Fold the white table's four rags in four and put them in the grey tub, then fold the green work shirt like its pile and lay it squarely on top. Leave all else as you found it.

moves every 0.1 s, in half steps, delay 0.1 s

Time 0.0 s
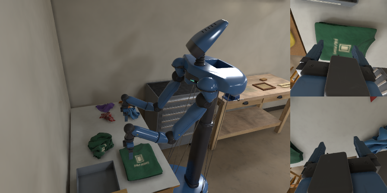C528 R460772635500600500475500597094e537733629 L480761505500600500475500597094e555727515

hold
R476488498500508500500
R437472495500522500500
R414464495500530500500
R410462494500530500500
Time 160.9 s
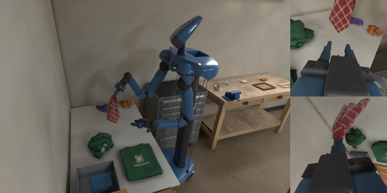C528 R434711639444581484583555486003e510727669 L481764607422532554557500582045e605739590

hold
hold
hold
hold
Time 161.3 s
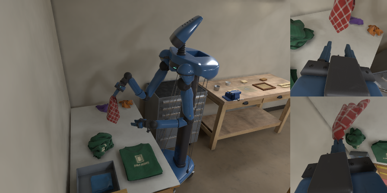C528 R434711639444581484583555486003e510727669 L481764607422532554557500582045e605739590

hold
hold
hold
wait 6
R497490497492510504500 L490500512502496501500
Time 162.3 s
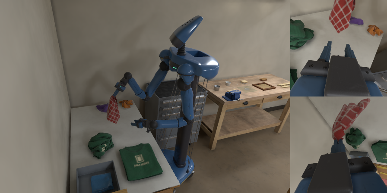C528 R434711639444581484583555486003e510727669 L481764607422532554557500582045e605739590

R494482495486518504500 L481502523503490505500
R494478495483520505500 L476502527502488507500
R493478497482520503500 L477502525503488505500
R494478498484520500500 L477502525503490505500
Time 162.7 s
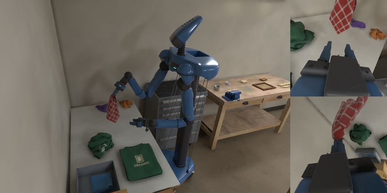C528 R432708638440578483578554470003e510727668 L476765612417528548551500586045e605740587

R495480496485520496500 L477502525502490504500
R495480496484520497500 L477504525502488504500
R494478495483518502500 L477502525501488506500
R494478495482518503500 L477502525501488506500
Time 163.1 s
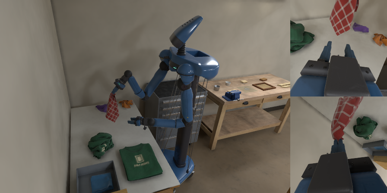C528 R431703637438577483573549452003e507725667 L471766618412525541543500590045e602740584

R495480496480518502500 L477502525503488505500
R495482496484518500500 L478502524503490505500
R497484497487516497500 L481502521502492504500
R497486497488514496500 L483502517500492503500
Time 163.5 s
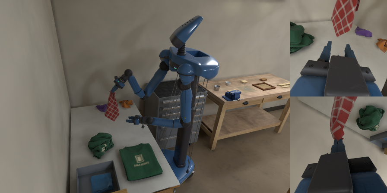C528 R430699636435574482565542437003e506724666 L466766623408520534535501594045e597741582

R497488497490510497500 L487502513502494501500
R497490497492508501500 L490500512503494503500
R498488499490508502500 L490500512500494503500
R498488499490508502500 L490500512500494503500
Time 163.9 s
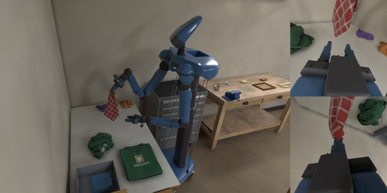C528 R429697636435573481561536429003e504722665 L463766626406518531531500595045e593742582

R497488497492510501500 L490502512502494501500
R497490497489510501500 L490500512503494503500
R497490497489510501500 L489500514502494504500
R497490497492508501500 L490502512500494503500
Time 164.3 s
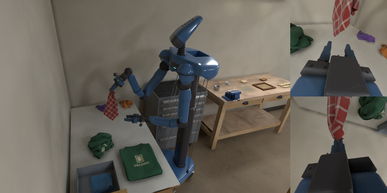C528 R428694635433571480555531422003e504722665 L460767629405516527527500596045e589742583

R498492499494504501500 L494498508
hold
hold
L501500498
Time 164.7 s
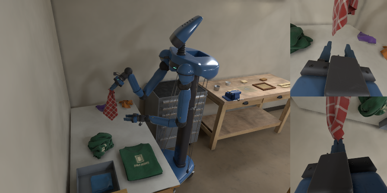C528 R428693635432570480553528420003e503721664 L459767630404515525525500597045e587742584

hold
hold
hold
hold
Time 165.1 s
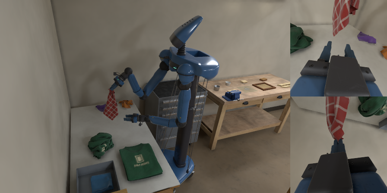C528 R428693635432570480553528420003e503721664 L459767630404515525525500597045e587742584

hold
hold
hold
hold
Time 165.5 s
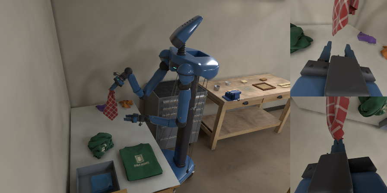C528 R428693635432570480553528420003e503721665 L459767630404515525525500597045e587742584

hold
hold
hold
hold
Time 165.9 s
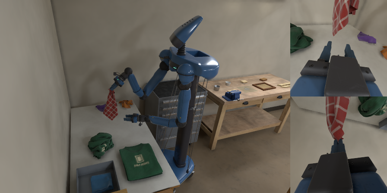C528 R428693635432570480553528420003e503721665 L459767630404515525525500597045e587742584

hold
hold
L481506498502498504500
L464514497502496507500
R500500500 L458516497501496506500
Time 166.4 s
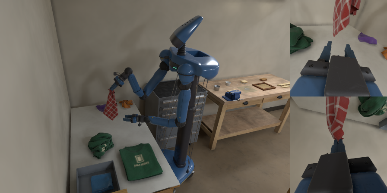C528 R428693635432570480553528420003e503721664 L457768630404513524524500597045e586742584

L458514497501496506500
L457514499502494507500
L454512499502494507500
L453508501501496508500
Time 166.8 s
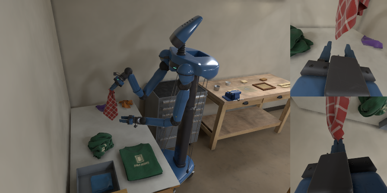C528 R428693635432570480553528420003e503721664 L447771630402508520520500598045e576742588

L453506501501496508500
L453504503502496507500
L453502503
L453502503
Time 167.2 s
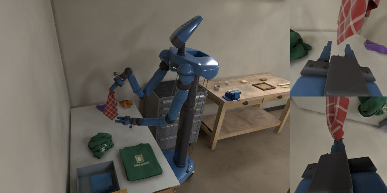C528 R428693635432570480553528420003e503721664 L436772630402502518518500598045e564740593

L454502506
L452500508500498500500
L451500509
L462500508
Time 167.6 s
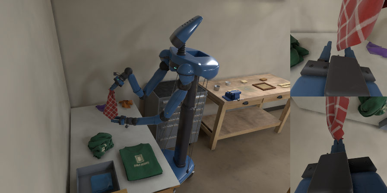C528 R428693635432570480553528420003e503721664 L426772631401502517517500599045e553737597

L483500505
hold
hold
hold
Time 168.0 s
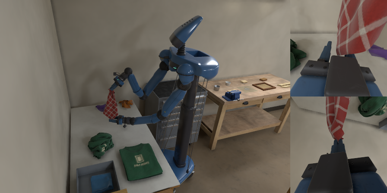C528 R428693635432570480553528420003e503721664 L422773632401502517517500599045e547734599

hold
hold
hold
hold
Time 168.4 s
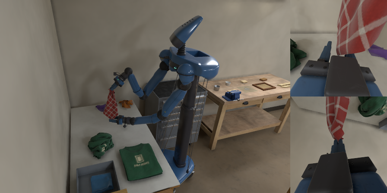C528 R428693635432570480553528420003e503721664 L422773632401502517517500599045e547734599

hold
hold
hold
hold
L500500500500500500460
